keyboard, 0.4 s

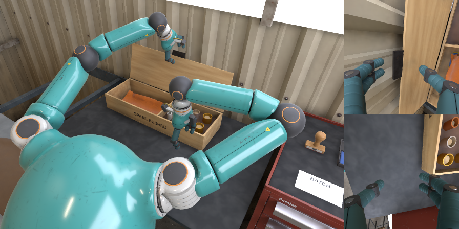R 56 621 654, 9 98 15, 53 -17 83, 69, tips 0 -44 145, 12 42 147, -12 43 147. L 33 488 1078, 34 77 54, -41 64 -65, 69, tips 0 44 145, 12 -42 147, -12 -42 147. Base. Camera 789, 1 62 78, 100 -2 0

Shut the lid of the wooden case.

R> d2 s4 L> d7 f15 w10
